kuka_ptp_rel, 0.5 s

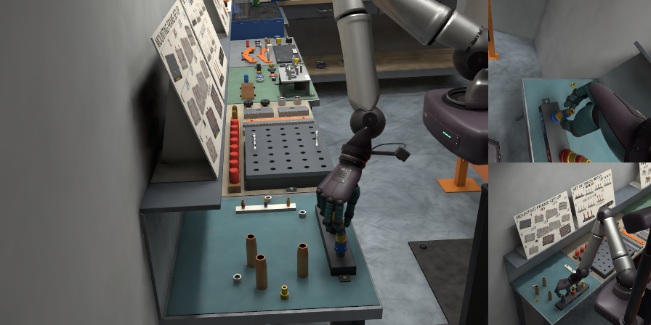R joints 28 59 37 131 2 -28 -59, 394 130 105, 1 0 -100, 73 68 0, 22, tips 15 28 124, 24 65 125, 6 65 125, -10 40 66, -22 39 59. Torso joints 879. Base. Camera 651 1075 753, -5 -89 -45, -100 8 -6

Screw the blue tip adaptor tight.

PTP_REL {A1 0.02, A2 -0.01, A3 -0.01, A4 0.01, A5 -0.06, A6 0.01, A7 0.05}
GRIP(11.9)
SET_thumb({thumb_x 0.1, thumb_y 4.9, thumb_z 0.0})
SET_index({index_x 0.0, index_y -4.9, index_z 0.0})
SET_middle({middle_x 0.0, middle_y -4.1, middle_z 0.0})
